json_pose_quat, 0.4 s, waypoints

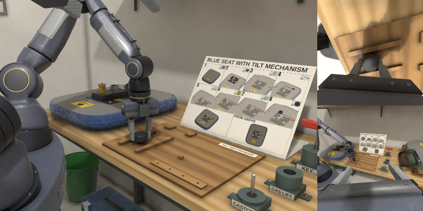R 283 -346 415, 62 67 -41, 75 -66 4, 110. L 410 139 39, -1 0 -100, 99 17 -1, 45. Base. Camera 248 -724 391, 24 93 -28, 97 -25 0
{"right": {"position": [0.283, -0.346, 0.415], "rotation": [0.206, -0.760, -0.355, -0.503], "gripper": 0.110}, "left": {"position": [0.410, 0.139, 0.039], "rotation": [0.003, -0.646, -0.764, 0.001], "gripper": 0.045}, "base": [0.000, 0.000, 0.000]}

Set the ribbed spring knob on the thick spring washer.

{"right": {"rotation": [0.205, -0.760, -0.356, -0.503]}, "left": {"position": [0.401, 0.190, 0.087], "rotation": [-0.042, -0.587, -0.808, -0.030], "gripper": 0.035}}
